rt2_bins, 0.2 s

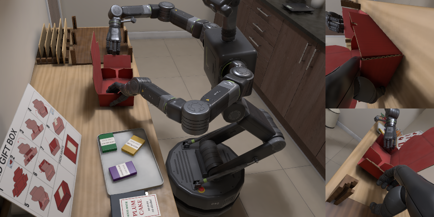R 552 -273 69, 6 16 -99, 3 99 16, 41, tips 15 18 125, 21 75 126, 4 75 125, -12 75 121, -28 77 109. L 581 99 19, 68 4 -74, 1 100 7, 6, tips 13 -38 123, 20 -60 123, 4 -58 125, -13 -58 121, -28 -61 109. Base. Camera 558 1152 853, -16 -76 -63, -99 14 7

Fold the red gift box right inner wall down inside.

0 129 142 115 136 127 128 144 128 128 128 128 128 128 128 128 128 128 128 128 128 128 128 128 128 128 128 128 128 255 128 128 128 128 128 128 128 128 128 128 128 128 128 128 128 128 128 128
